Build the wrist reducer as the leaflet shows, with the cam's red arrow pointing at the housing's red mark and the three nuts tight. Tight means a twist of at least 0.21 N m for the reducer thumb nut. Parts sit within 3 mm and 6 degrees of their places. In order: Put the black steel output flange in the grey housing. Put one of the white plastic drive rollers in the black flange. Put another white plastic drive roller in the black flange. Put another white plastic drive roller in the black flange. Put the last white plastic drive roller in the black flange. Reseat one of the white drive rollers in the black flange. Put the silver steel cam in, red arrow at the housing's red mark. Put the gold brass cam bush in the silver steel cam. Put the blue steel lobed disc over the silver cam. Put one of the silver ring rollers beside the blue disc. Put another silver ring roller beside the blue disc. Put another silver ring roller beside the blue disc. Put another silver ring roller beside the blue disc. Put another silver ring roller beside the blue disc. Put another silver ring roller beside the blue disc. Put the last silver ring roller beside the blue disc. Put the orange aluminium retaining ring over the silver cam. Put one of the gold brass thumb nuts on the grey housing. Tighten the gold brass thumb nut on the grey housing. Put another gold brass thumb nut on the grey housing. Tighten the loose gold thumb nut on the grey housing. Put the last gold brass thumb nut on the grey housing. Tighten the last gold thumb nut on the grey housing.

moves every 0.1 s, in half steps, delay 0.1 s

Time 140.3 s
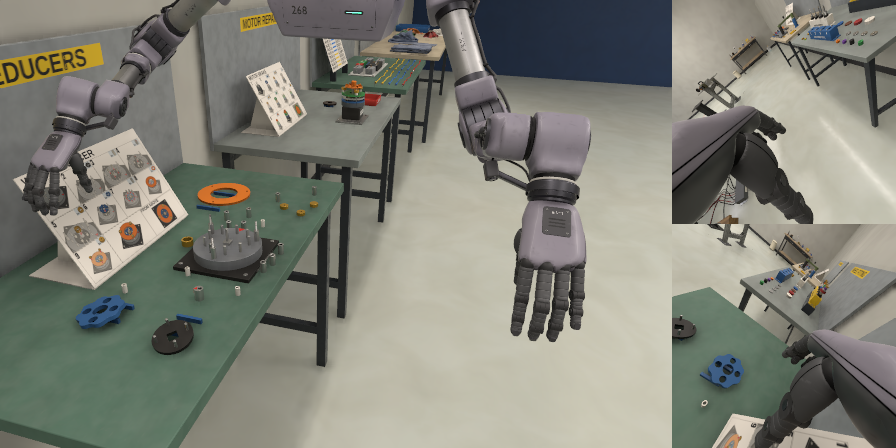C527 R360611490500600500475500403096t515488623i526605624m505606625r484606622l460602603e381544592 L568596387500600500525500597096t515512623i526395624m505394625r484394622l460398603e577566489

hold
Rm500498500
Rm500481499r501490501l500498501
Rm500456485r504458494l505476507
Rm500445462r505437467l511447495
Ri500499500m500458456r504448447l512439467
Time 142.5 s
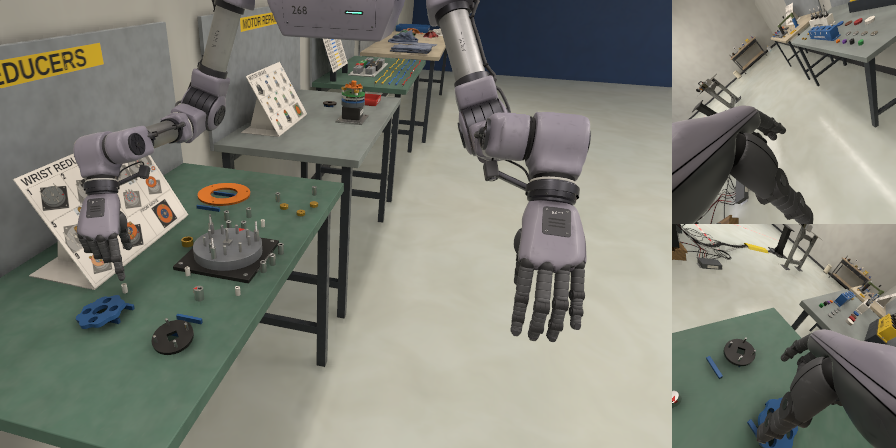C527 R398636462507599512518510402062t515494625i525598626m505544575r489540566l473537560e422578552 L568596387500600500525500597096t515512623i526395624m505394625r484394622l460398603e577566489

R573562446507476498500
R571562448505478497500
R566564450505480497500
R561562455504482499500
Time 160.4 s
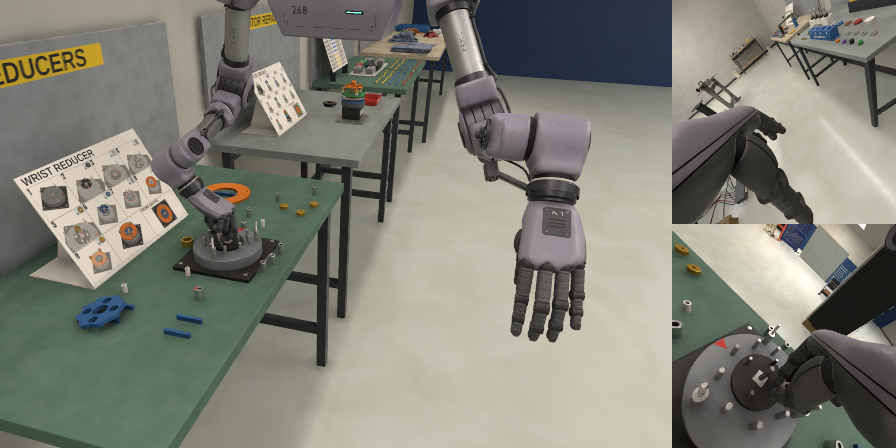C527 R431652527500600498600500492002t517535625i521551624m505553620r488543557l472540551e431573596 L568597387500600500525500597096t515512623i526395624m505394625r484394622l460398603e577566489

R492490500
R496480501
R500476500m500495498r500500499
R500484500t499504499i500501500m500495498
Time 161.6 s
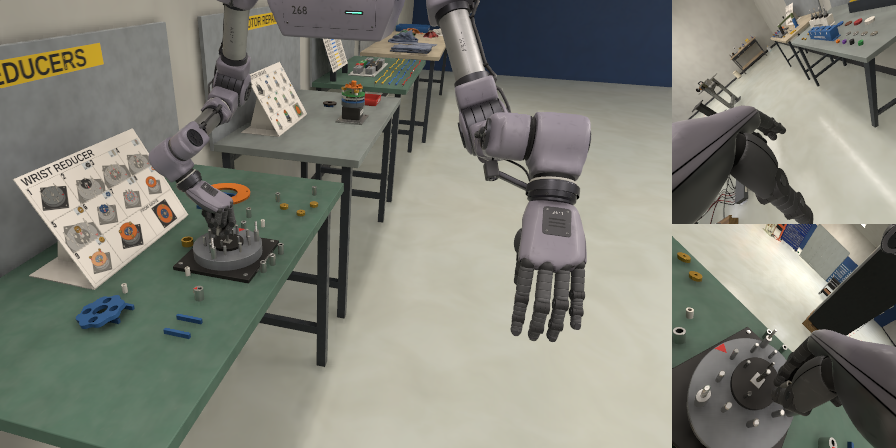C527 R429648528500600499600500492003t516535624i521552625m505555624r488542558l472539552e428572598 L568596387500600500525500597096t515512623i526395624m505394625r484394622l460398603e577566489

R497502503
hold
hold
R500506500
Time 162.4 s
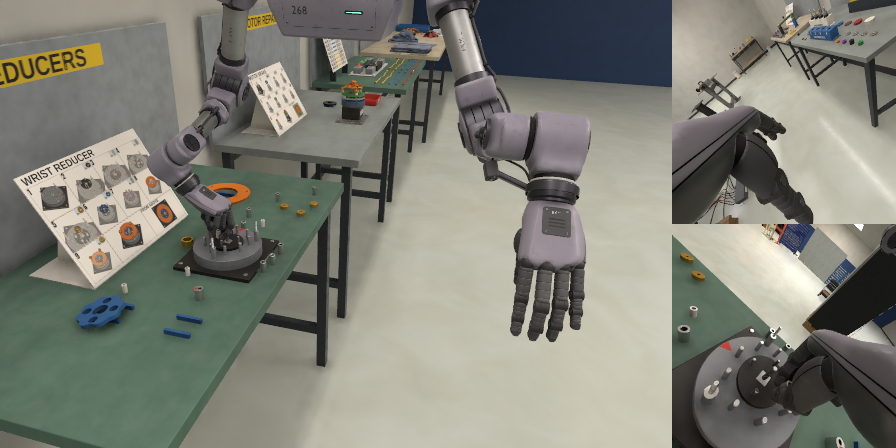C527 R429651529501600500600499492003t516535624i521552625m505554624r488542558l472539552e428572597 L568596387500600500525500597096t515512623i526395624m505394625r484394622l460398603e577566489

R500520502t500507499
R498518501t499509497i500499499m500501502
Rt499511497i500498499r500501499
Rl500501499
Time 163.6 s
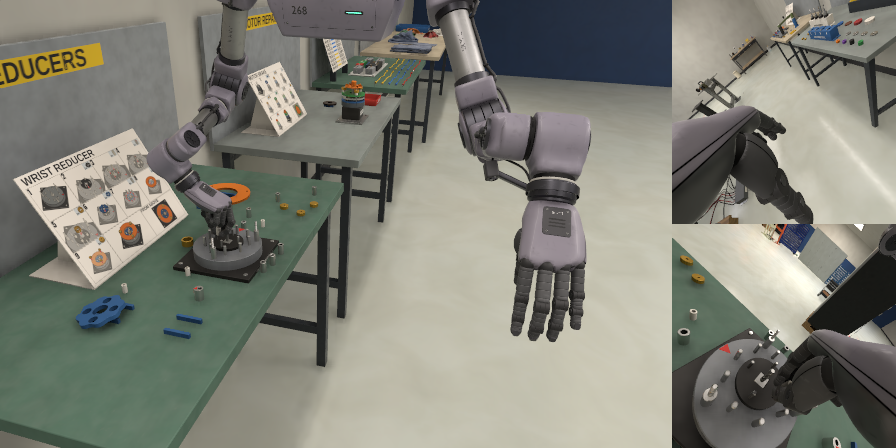C527 R429648529501600500600499492002t516537624i521551624m505556625r488543556l472540551e427571598 L568596387500600500525500597096t515512623i526395624m505394625r484394622l460398603e577566489

Rt500504499r500499502
hold
R500498500
R500492500500500502500
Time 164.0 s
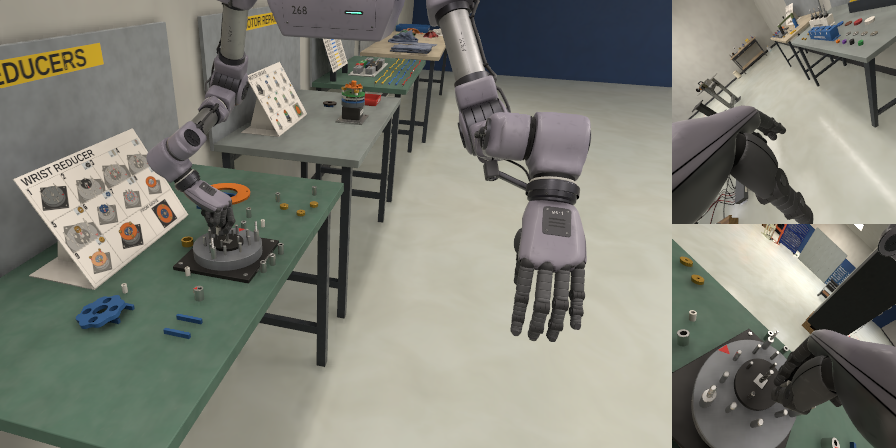C527 R429648529501600500600499492003t517536624i521552624m505555624r488542558l472539552e427571598 L568596387500600500525500597096t515512623i526395624m505394625r484394622l460398603e577566489

R500488500i500499500
R500492500501500502500
hold
Rm500495498
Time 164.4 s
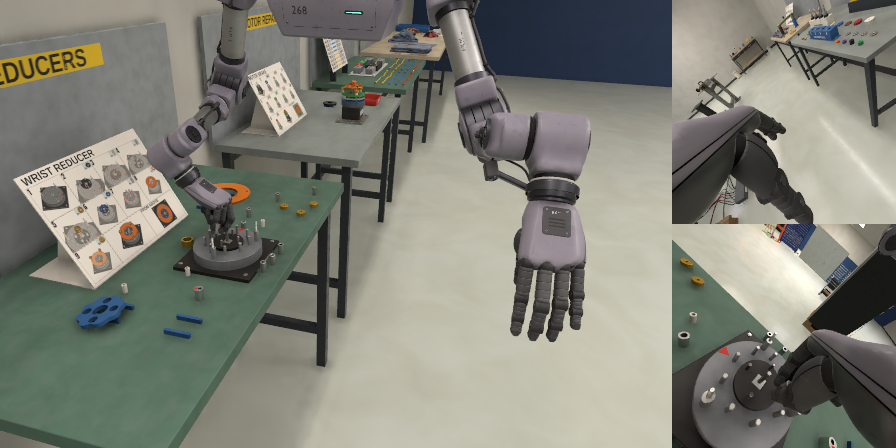C527 R429646529499600500600501492003t517536624i521552624m505555624r488542558l472539552e427571599 L568596387500600500525500597096t515512623i526395624m505394625r484394622l460398603e577566489

Rt500506499
hold
R496500499t500506498r500501499
R493502496
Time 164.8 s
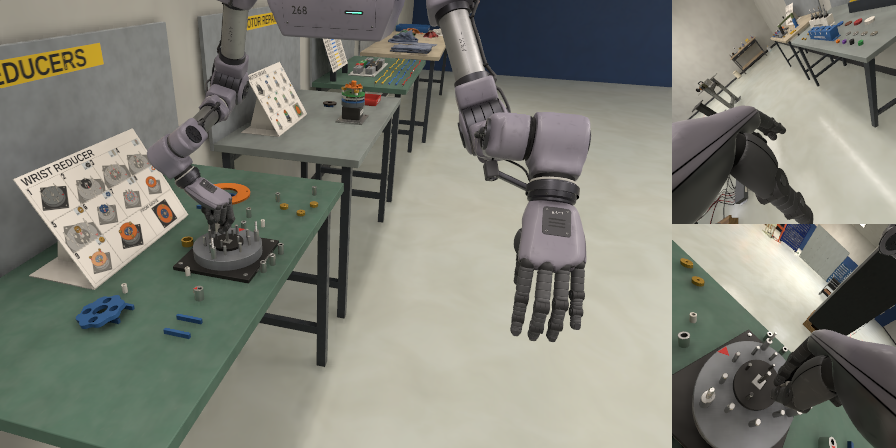C527 R429646529499600500600501492002t517536625i521552624m505555624r488542558l472539552e427571599 L568596387500600500525500597096t515512623i526395624m505394625r484394622l460398603e577566489

hold
hold
hold
R499502504
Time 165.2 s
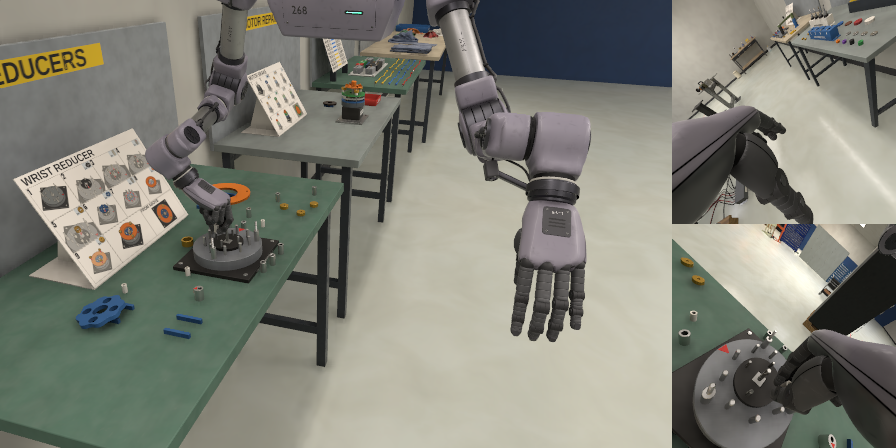C527 R428646528499600500600501492002t517536624i521552624m505555624r488543557l472539552e426571598 L568596387500600500525500597096t515512623i526395624m505394625r484394622l460398603e577566489

R500506508
R500510506
R500514502
R500518498
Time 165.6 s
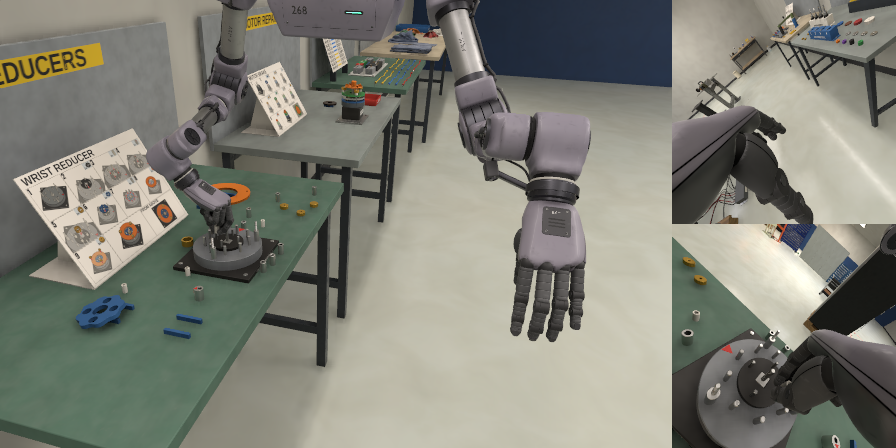C527 R428649530499600500600501492002t517536624i521552624m505555624r488543557l472539552e427571598 L568596387500600500525500597096t515512623i526395624m505394625r484394622l460398603e577566489

R502522499
R502522500
R500518500
Rt498507498l500501499
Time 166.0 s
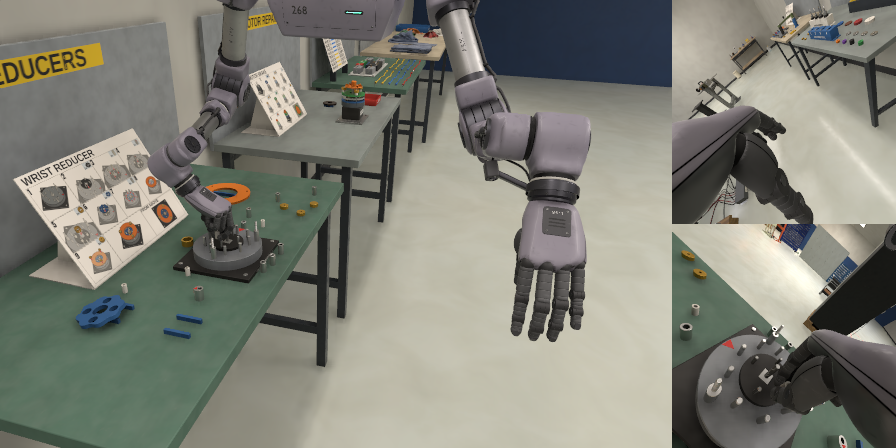C527 R428652529500600500600500492002t518535625i521552624m505552622r488543557l472539552e428572597 L568596387500600500525500597096t515512623i526395624m505394625r484394622l460398603e577566489

Rt498508498i500498500m500498500r500500499
Ri500498499
hold
Rt499507498
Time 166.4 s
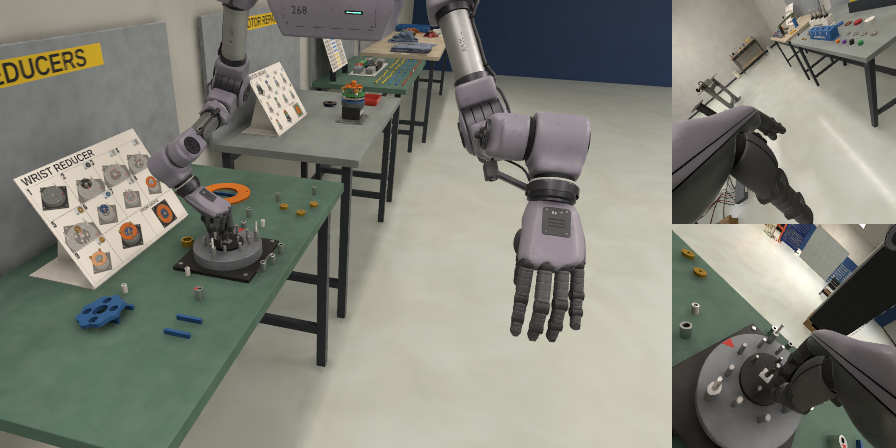C527 R428652529500600499600500492001t518535625i521550624m505551621r488543556l472540551e428572597 L568596387500600500525500597096t515512623i526395624m505394625r484394622l460398603e577566489

Rt500502499i500500501m500499500
Rt500499500i500501501m500501500
hold
R500506502i500502500m500502501
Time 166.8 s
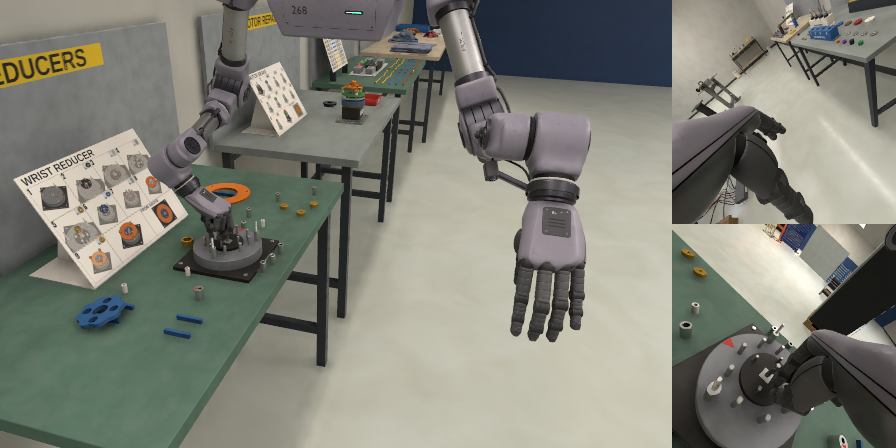C527 R428653529500600499600500492004t518532625i521551625m505551620r488543556l472540551e428572597 L568596387500600500525500597096t515512623i526395624m505394625r484394622l460398603e577566489

Rt499500500i500502500m500503502
Rt500498500i500504500m500505502
Rt499494499i501509500m500512503r500499503l500499502
Rt498495499i501511501m500516505r500499505l500499504
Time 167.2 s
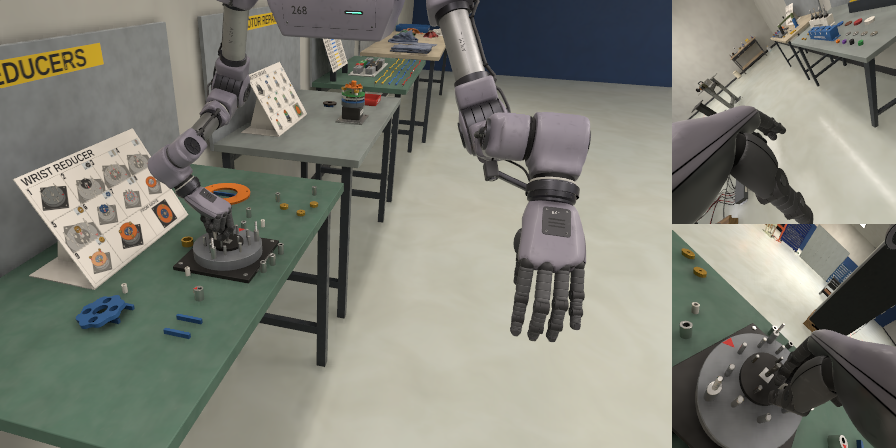C527 R428653529499600499600501492009t518530625i521555625m505552619r488543556l472540552e429572597 L568596387500600500525500597096t515512623i526395624m505394625r484394622l460398603e577566489

R501504502500500500500t497497499m500519507r500499505l500499504
Rt498501500m500520508r500499506l500499505
Rm500521508r500499505
R506502501i500501500m500523508r500499504l500499503
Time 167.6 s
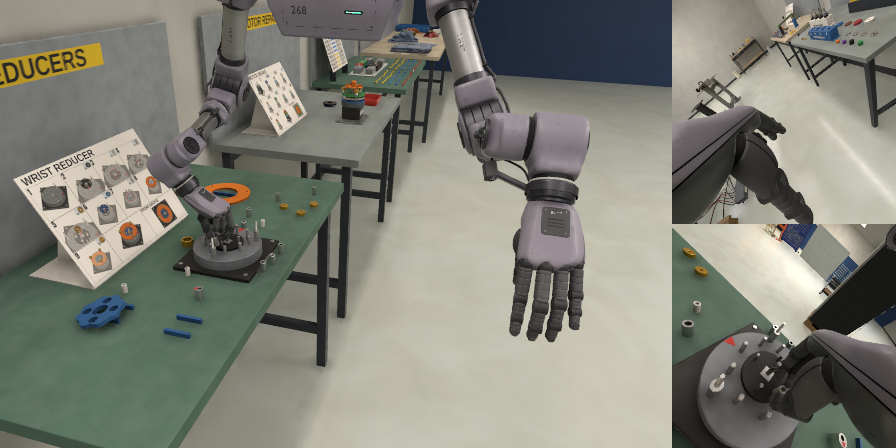C527 R427652529499600499600501492018t515528624i522564626m505557621r489541563l473539557e428572597 L567596387500600500525500597096t515512623i526395624m505394625r484394622l460398603e577566489

R506480501m500524508l500499502
R509454506m500524508
R516440529502496500500m500504502
R525442558500494500500m500488498
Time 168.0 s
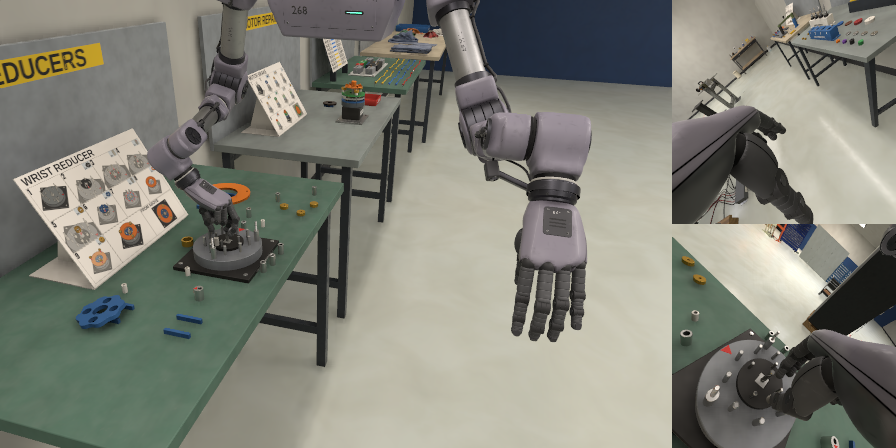C527 R429644532499600499600501493029t516529625i522564626m505581629r489540566l473538559e426569603 L568596387500600500525500597096t515512623i526395624m505394625r484394622l460398603e577566489

R537470581500492498500m500484496
R543500593500490498500m500488497
R545522594500490500500
R545534594500490500500
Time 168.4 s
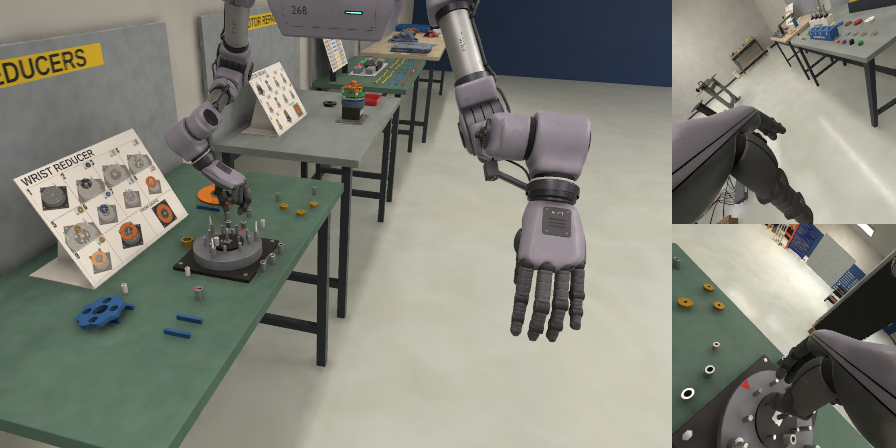C527 R438642550499600499600501500021t516529625i522564626m505565626r489540566l473538559e432560617 L568596387500600500525500597096t515512623i526395624m505394625r484394622l460398603e577566489

R543542593502490499500
R538546586502490499500
R536550579500492500500
R532550570500494500500
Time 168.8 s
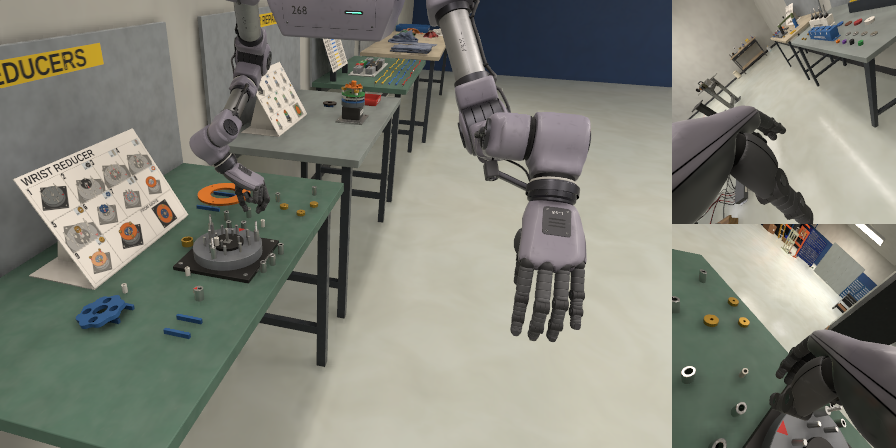C527 R446652570500600500600500507021t516529625i522564626m505564626r489540566l473538559e444555624 L568596387500600500525500597096t515512623i526395624m505394625r484394622l460398603e577566489

R520542544500494500500
R509532521
R503518505
hold
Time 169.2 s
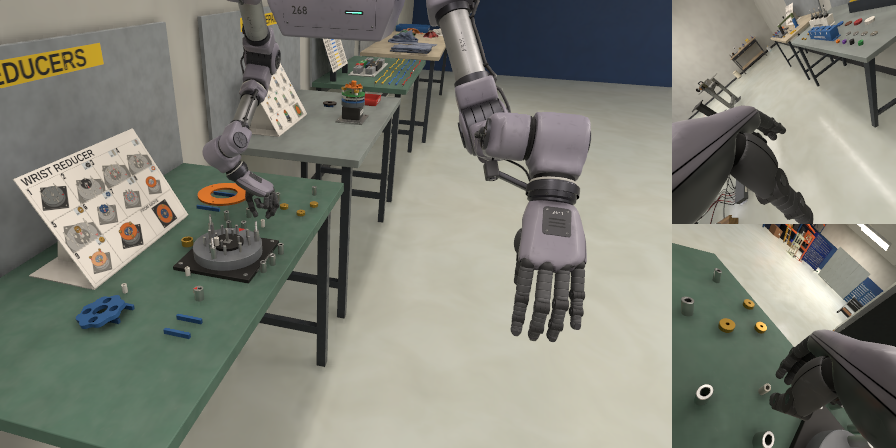C527 R449659576500600500600500509021t516529625i522564626m505564626r489540566l473538559e447555623 L568596387500600500525500597096t515512623i526395624m505394625r484394622l460398603e577566489

hold
hold
R498514508
R498528516502500500500
R499534514
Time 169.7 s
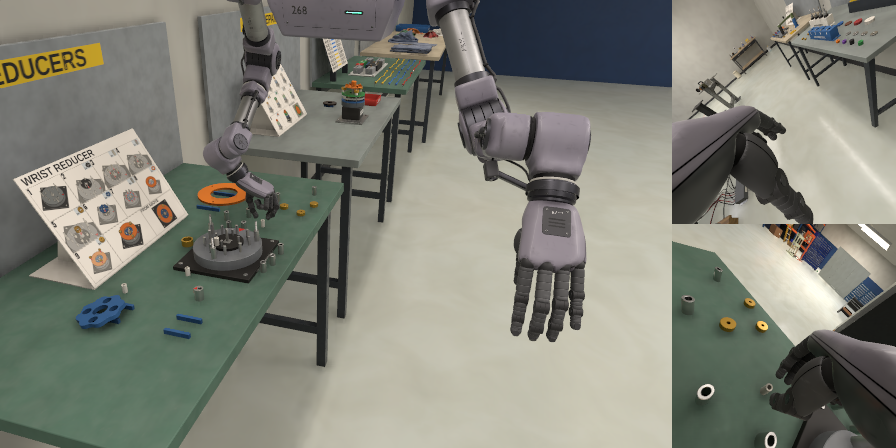C527 R449660576500600500600500509021t516529625i522564626m505564626r489540566l473538559e447556623 L568596387500600500525500597096t515512623i526395624m505394625r484394622l460398603e577566489

R499530504
R500518500
R500506500
hold
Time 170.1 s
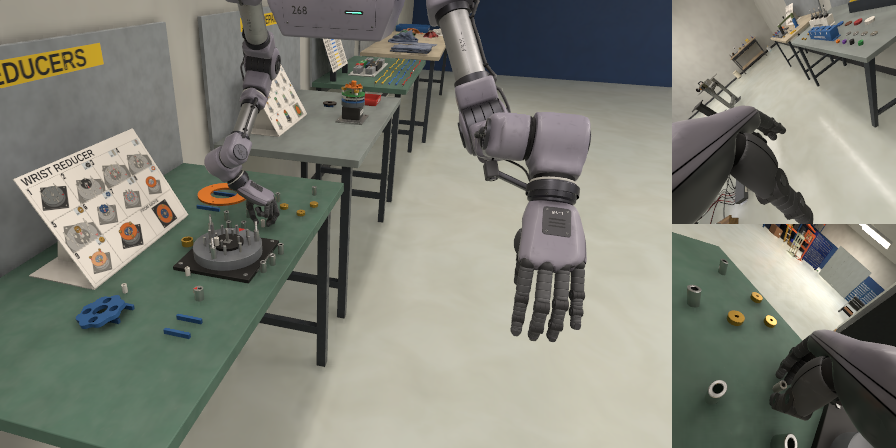C527 R449667578500600501600500509021t516529625i522564626m505564626r489540566l473538559e448559620 L568596387500600500525500597096t515512623i526395624m505394625r484394622l460398603e577566489

hold
Rt499502500i500498500m500498500
Rt499505500i499494500m500494500
Rt500505500
Rt500505500i499494500m500494500
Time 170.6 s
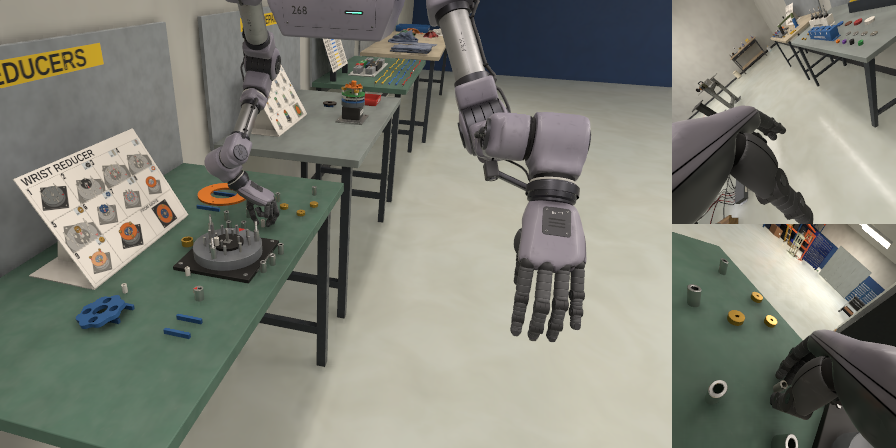C527 R449667578500600500600500509014t515532625i522561626m505561626r489540566l473538559e448559620 L568596387500600500525500597096t515512623i526395624m505394625r484394622l460398603e577566489

Rt500505500i499494500m500494500
Rt500505500i499494500m500494500
Ri499494500m500494500
Rt501505498i500497498m500498498
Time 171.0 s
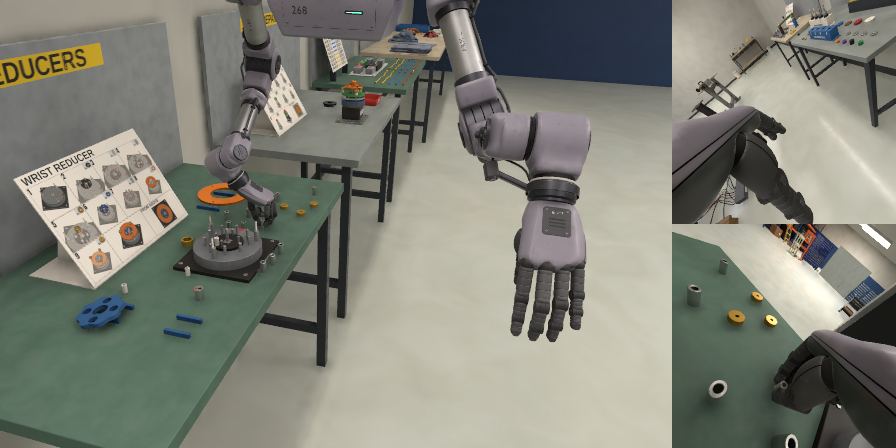C527 R449666578500600500600500509005t515535625i521555626m505555626r489540566l473538559e448559620 L568596387500600500525500597096t515512623i526395624m505394625r484394622l460398603e577566489

Rt501510496i500496497m500497497r500500498l500500498
Rt501511496r500500497
R500498500l500500497
R497478495t501508497i500495498m500496498r500500497
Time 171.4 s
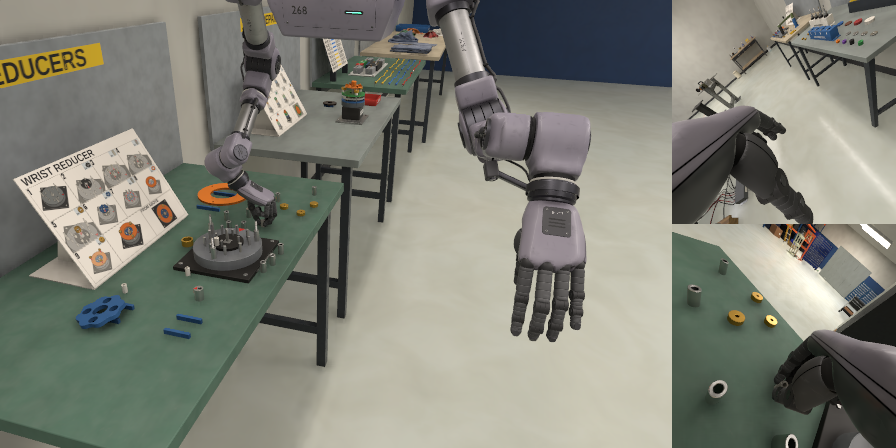C527 R449666578500600501600500509003t515537624i521555625m505555625r489540564l473538558e448559620 L568596387500600500525500597096t515512623i526395624m505394625r484394622l460398603e577566489

R493458486r500500497l500500498
R484446465
R478444441t500508498r500500497l500500498
R471450425
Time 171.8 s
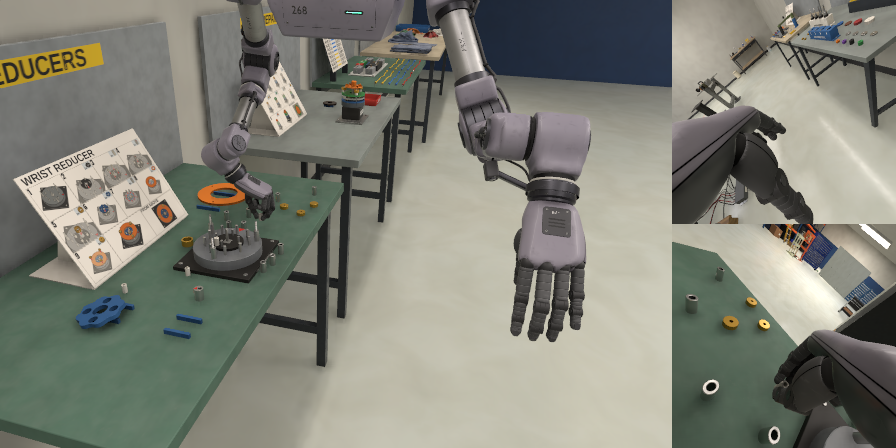C527 R447657573500600501600500509003t515537624i521555625m505555625r489540560l473538555e444557622 L568596387500600500525500597096t515512623i526395624m505394625r484394622l460398603e577566489

R468458420r500501497l500501498
R465464415
R464472413r500501498l500501498
R465482417
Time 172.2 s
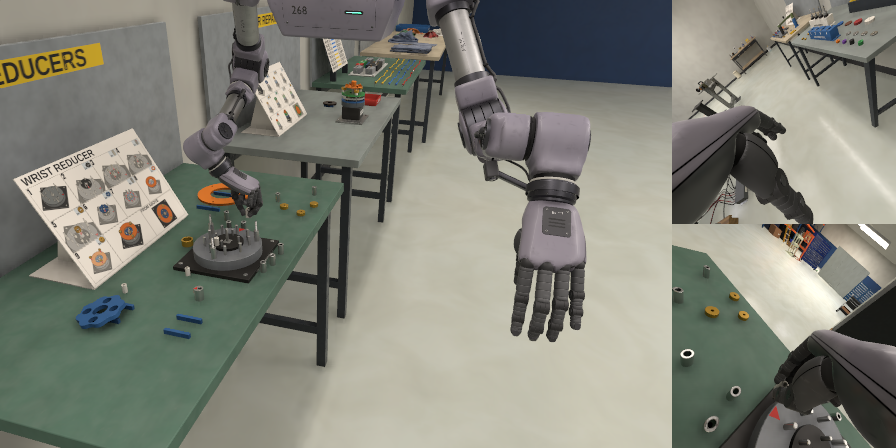C527 R440648555500600501600500509003t515537624i521555625m505555625r488541557l473539553e436563614 L568596387500600500525500597096t515512623i526395624m505394625r484394622l460398603e577566489

R472492429
R482504456r500501499l500501499
R491514477
R498512493
